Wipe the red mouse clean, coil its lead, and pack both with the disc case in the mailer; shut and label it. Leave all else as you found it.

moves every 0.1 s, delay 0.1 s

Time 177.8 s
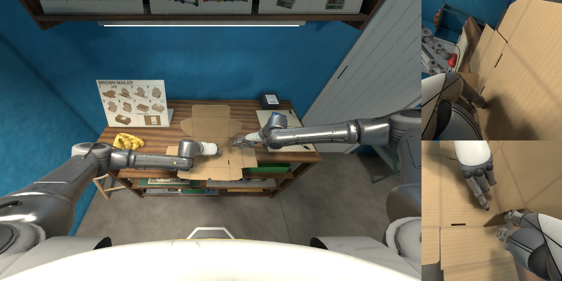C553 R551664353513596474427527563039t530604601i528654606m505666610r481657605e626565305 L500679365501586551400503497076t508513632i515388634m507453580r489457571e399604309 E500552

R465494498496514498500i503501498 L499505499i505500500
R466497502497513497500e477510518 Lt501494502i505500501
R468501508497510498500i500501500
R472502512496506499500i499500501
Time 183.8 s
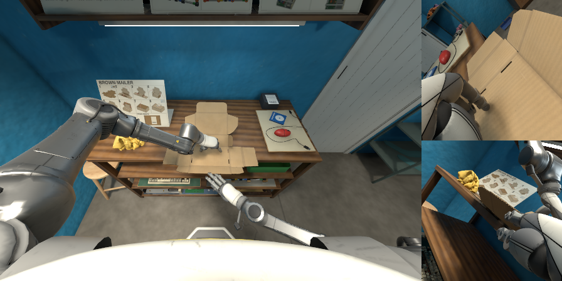C553 R509692311466587536440451563040t530604601i528655605m505666609r481654608e612631238 L500677366502598519400502498071t509510632i516392636m507453580r489457571e410576329 E500552

Rr498507490
Rr498508489
Rr498509488
Rm500500499 Li503508502
Rm499500500r498508487
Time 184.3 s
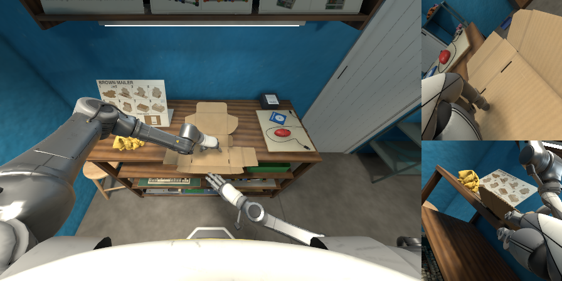C553 R509692311466587536440451563040t530604601i528655605m505667609r481655608e612631238 L500677366501598519400502497071t509510632i516392635m507453580r489457571e411576329 E500552

Rm500499501r498508488
Rr498505492
Rm500499501r498507488
Rr497508486
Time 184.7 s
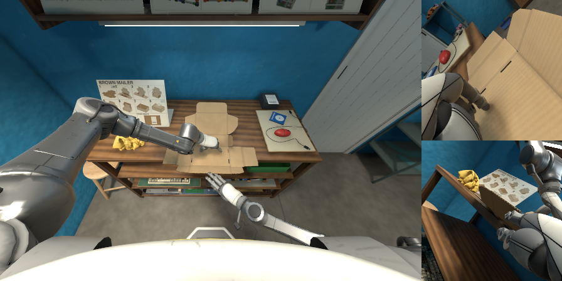C553 R509692311466587535440451563040t530604601i528655605m505666609r481655608e612631238 L500677366501598519400502497071t509509632i516392635m507453580r489457571e411576329 E500552

hold
Rr497508486
Rr498510485
Rr498508490 Li504508502
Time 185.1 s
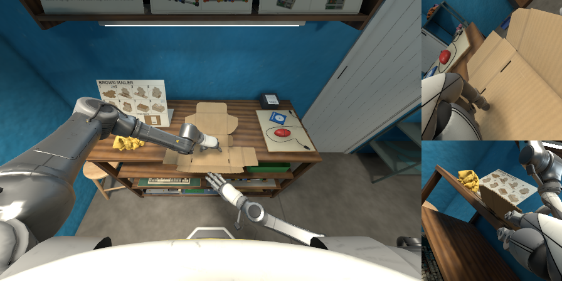C552 R509692311466587536440451563039t530604601i528655605m504666610r481656603e612631238 L500677366502598519400502497071t509509632i516392635m507453580r489457571e410576329 E500552

hold
hold
Rr499506493
Li503509502
R500494502r499506493
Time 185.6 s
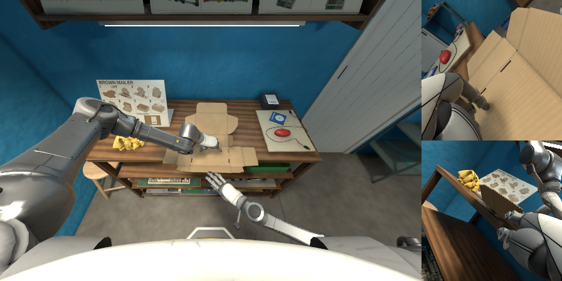C552 R509692311466587536440451563039t530604601i528655605m504666610r480657602e612631238 L500677366502598519400502497071t509509632i517392635m507453580r489457571e410576329 E500552

R500485506499500498500e508493516 Li503510502
R501478509496500496500r498506493e516485537
R502478513494500494500r498507490e518479552
R503478518493500492500r497508491
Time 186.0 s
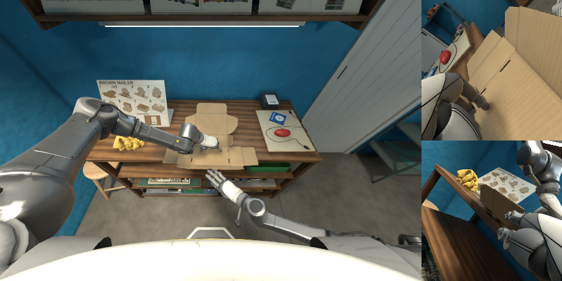C552 R510687313468589533439454565039t530604601i528655605m504666610r482655606e615628246 L500677366502598519400502497071t509510632i516392635m507453580r489457571e410576330 E500552

R503478522492500491500
R503480524491500490500r494507491
R503484525489500489500r494503495
R503487525488500488500r495502496
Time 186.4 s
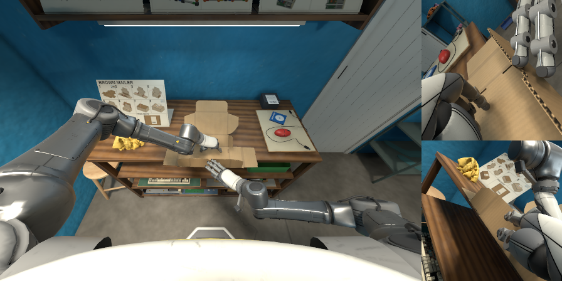C553 R511678321479595522435470569039t530604601i528655605m504666610r483661599e620616270 L500678366502598518400502497070t509509632i517392635m507453580r489457571e410576329 E500552

R503492525487500487500r495501497e488463561
R503498524487501487500r501495508e483464557
R502501518490501490500r503495507
Rm496500500r503494508
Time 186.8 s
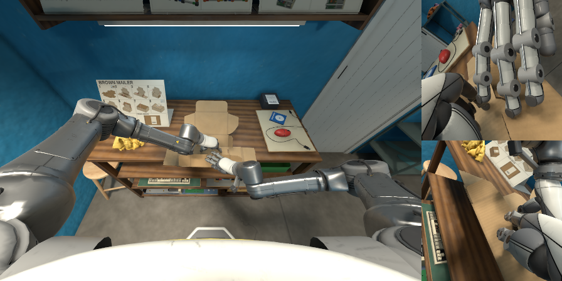C553 R513675330495600505431493572039t530604601i528655604m507665610r477663596e616602294 L500678366502598519400502497070t509509632i517392635m507453580r489457571e410577328 E500552

R506500496499501499500m495500501r502498503
R512497486501501501500r501501499
R514497477503502503500m493498502
R511499473503502504500m494497503r501499501
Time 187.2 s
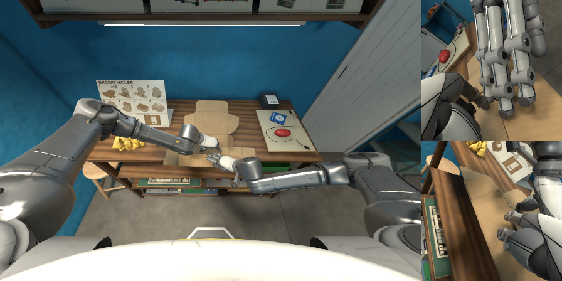C553 R515673329497600504431495572040t530604601i528655604m507668608r481658604e618600294 L500678365502598519400502497070t509509632i517392635m507453580r489457571e410576328 E500552

R508502471502501503500m495497503r500499501
R509503471501501502500r500499500
R522496472499504499500m492496505r500498501e518495478
R539485474495506496500m491495506r501496503e528475483
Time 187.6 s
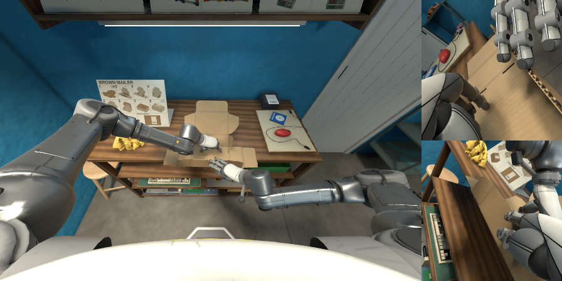C553 R518672318491599509431487571041t530604601i528655604m508668607r480659602e624604282 L500678366501598519400502497070t509508632i517392635m507453580r489457571e411577328 E500552

R549477475493507494500r501497503e534459487 Lt500498501
R550474475492507494500m501500500r500499502e533453487
R537480482494505495500m504501498e524463489 Li502509502
R517491491m505502498e511481496
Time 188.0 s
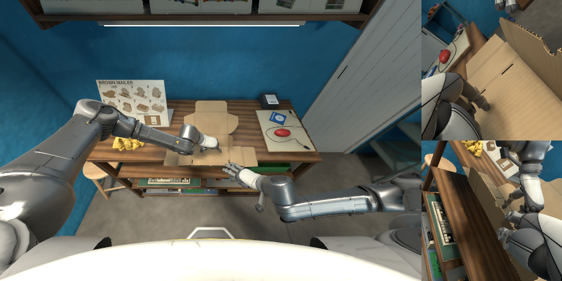C553 R536664307498600503437496577038t530604601i528655605m500664612r481656604e637590274 L500678365502598518400503497069t509508633i517394636m507453580r489457571e410577328 E500552

Lt500498500
hold
hold
hold
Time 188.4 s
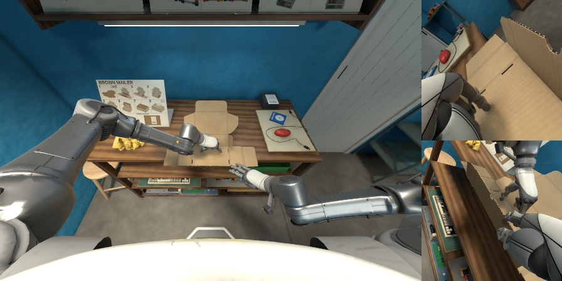C553 R541661305500600500438500579039t530604601i528655605m505666610r481656605e640585273 L500678365502598518400503497069t509508633i517394636m507453580r489457571e410577328 E500552

hold
R499501500
Li501509502
hold
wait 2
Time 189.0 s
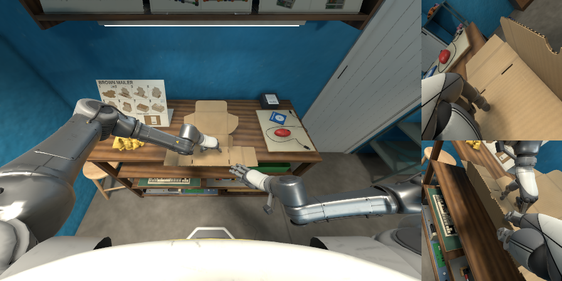C553 R541662305500600500438500579039t530604601i528655605m505666610r481656605e640585273 L500678365502598518400502497069t509508633i516394636m507453580r489457571e410577328 E500552

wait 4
Li502508502
hold
Rt500498502i500498502m500499501
Rt495481517i496490510m499480515r500493507
Rt488446534i492481518m499430525r502456524
Rt482410532i489465525m501393493r506406509
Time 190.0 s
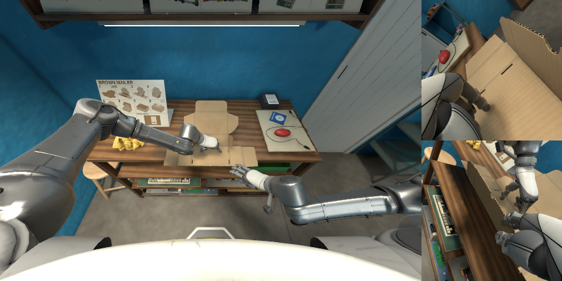C553 R541662305500600500438500579040t528595611i526649611m504654621r481652610e640585273 L500678365502598518400502497068t509508633i516394636m507453580r489457571e410576329 E500552

Rt484409516i492472518m503408454r508399463
Ri496476511m502453448r506436442
Rt496470496
Rt498487497m501498492 Li502507502
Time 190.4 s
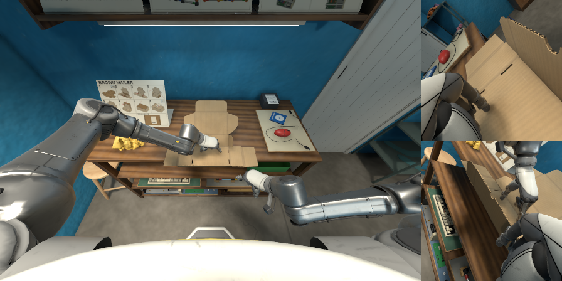C553 R541662305500600500438500579065t510499636i517614633m506548585r489544578e640585273 L500678365502598518400502497068t509508633i516394636m507453580r489457571e410576329 E500552

Rt499493498
hold
L497507498499500501500i502505501
Li502504501
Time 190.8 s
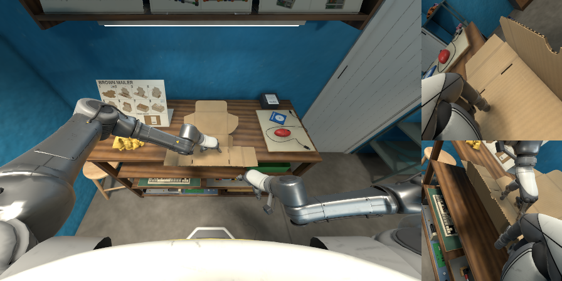C553 R541662305500600500438500579072t509490633i517612634m507547581r490544571e640585273 L500678365501598518400502497068t509508633i516394636m507453580r489457571e410576329 E500552

Li502503500
Li502502500
Li503502501
Li503503501
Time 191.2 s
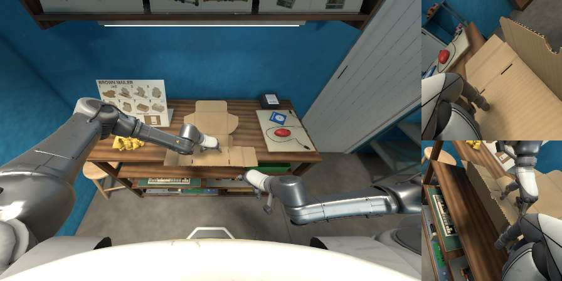C553 R541662305500600500438500579073t509490633i517612634m507547581r490544571e640585273 L500678365501598518400502497069t509508633i516393635m507453580r489457571e410576329 E500552

Li503504501
hold
Li503505501
hold
Li502506502
Li502507502
